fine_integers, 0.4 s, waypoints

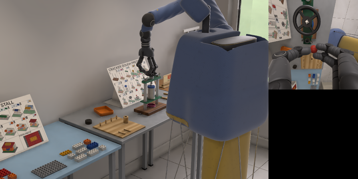R 616 -116 1025, -6 0 -100, -99 -14 6, 8, tips 0 -18 158, 15 16 160, -15 9 159. Base. Camera -1339 1729 1815, 71 -63 -32, -66 -75 0
61574,-11643,102469,23433,-20315,-727,846,0,-1811,15835,1517,1635,16034,-1517,935,15935,0,0,0

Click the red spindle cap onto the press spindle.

64771,-17615,102741,23351,-20308,-654,0,0,-1010,15415,1517,663,15598,-1517,610,15797,2,-2,2
